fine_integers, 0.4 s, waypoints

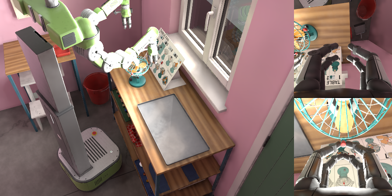R 617 -107 179, 0 0 -100, 49 87 0, 8, tips 18 -11 147, 18 13 146, -18 6 145, -18 -5 145. L 639 207 329, 0 0 -100, 45 89 0, 23, tips 18 19 146, 18 -20 147, -18 -20 146, -18 19 146. Base. Camera -452 -1250 1486, 45 51 -74, 75 -67 0
61718,-10745,17880,-7905,-30401,57,787,1813,-1059,14654,1842,1328,14647,-1842,562,14506,-1842,-547,14522,63924,20693,32863,7299,30544,-5,2289,1842,1932,14619,1842,-1956,14660,-1842,-1976,14640,-1842,1880,14641,0,0,0

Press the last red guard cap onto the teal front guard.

61652,-10769,17285,-7906,-30418,56,0,1812,-2,14196,1842,-282,13992,-1842,-589,13912,-1842,638,13922,63892,20689,32873,7300,30550,-14,2288,1842,1858,14616,1842,-2037,14628,-1842,-1998,14672,-1842,1881,14644,7,6,2
